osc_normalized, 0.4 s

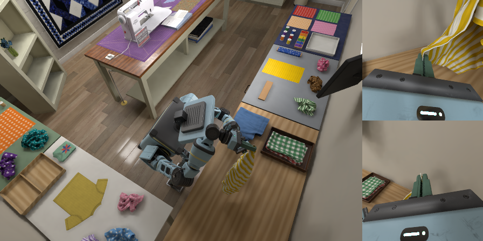R 599 -97 674, 96 13 -23, 24 -81 54, 3. L 618 68 218, 77 -63 -11, -64 -75 -16, 2. Base. Camera 567 -615 1576, -33 47 -82, 88 48 -8

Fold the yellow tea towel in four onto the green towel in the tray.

[-0.058, -0.097, -0.111, -0.342, 0.054, 0.121, 1.00, -0.057, 0.170, 0.064, 0.156, -0.033, 0.002, 1.00, 0.000, 0.000, 0.000]
